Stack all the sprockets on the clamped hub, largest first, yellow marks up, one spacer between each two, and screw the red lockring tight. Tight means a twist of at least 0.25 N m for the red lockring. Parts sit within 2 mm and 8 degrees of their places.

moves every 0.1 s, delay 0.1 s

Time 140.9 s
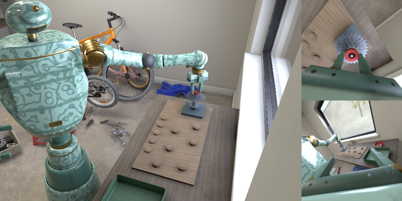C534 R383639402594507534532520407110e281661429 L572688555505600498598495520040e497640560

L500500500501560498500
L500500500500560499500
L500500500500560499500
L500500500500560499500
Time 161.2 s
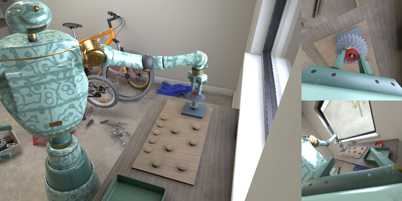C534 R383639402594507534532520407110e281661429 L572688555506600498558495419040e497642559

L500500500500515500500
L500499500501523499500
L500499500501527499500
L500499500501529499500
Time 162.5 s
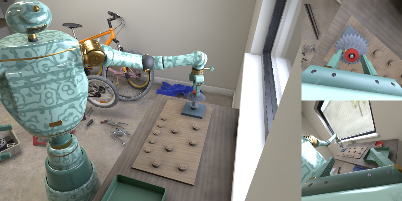C534 R383639402594507534532520407110e281661429 L572688555506600498508498400062e497642559

L500495500
L500488500
L498479499499497497500
L493470498498492490500
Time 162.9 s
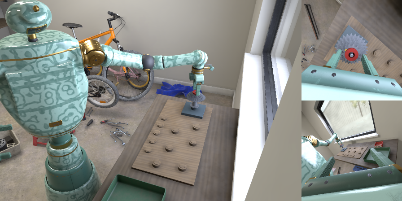C534 R383639402594507534532520407110e281661429 L572686555506600498508497400062e497641560

L486468497498485484500
L478472497499480479500
L473478495500478477500
L472483494501478477500e460536508
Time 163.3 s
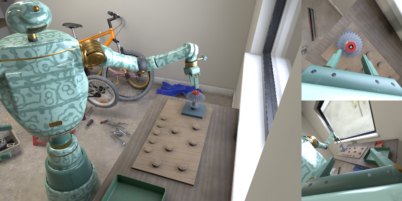C534 R383639402594507534532520407110e281661429 L567673554528596498526491404062e487651567

L476487494501482481500
L482491496501487487500
L489495498501493493500
L496499499501497498500
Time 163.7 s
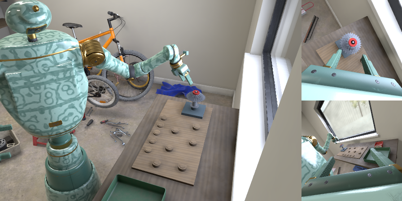C534 R383639402594507534532520407110e281661429 L556667552554584510547480414062e472664570

hold
L500500500
hold
hold
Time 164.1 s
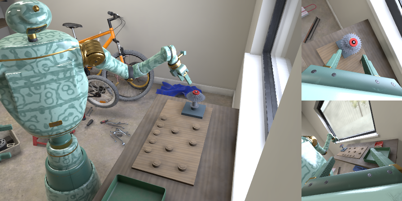C534 R383639402594507534532520407110e281661429 L555667552554583511548480414062e472664570

hold
hold
hold
hold
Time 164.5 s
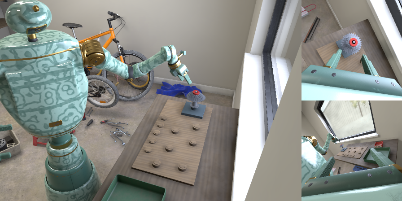C534 R383639402594507534532520407110e281661429 L555667552554583511548480414062e472664570

hold
hold
hold
hold
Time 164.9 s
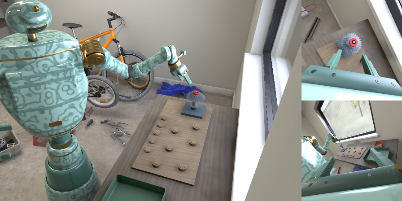C534 R383639402594507534532520407110e281661429 L555667552554583511548480414062e472664570

done
